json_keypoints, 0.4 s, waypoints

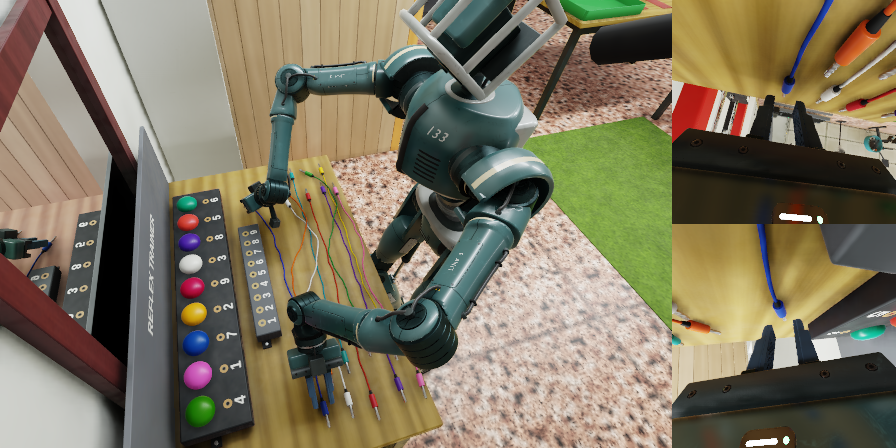R 511 -266 44, 33 -62 -71, 89 46 0, 24. L 450 371 43, 1 70 -71, -100 1 0, 25. Base. Camera 511 611 930, -20 -61 -76, -96 29 2
{"right": {"points": [471.8, -191.6, 129.0, 491.4, -276.6, 43.7, 530.8, -256.0, 43.8]}, "left": {"points": [449.3, 286.4, 128.6, 427.9, 371.0, 43.2, 473.0, 370.5, 43.4]}, "base": [0.0, 0.0, 0.000]}

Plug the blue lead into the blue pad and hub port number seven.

{"right": {"points": [471.9, -192.7, 102.3, 490.5, -277.6, 16.6, 530.1, -257.2, 16.5]}, "left": {"points": [450.3, 288.9, 101.4, 426.7, 373.0, 16.0, 471.8, 373.7, 16.2]}, "base": [-0.5, 0.3, 0.000]}
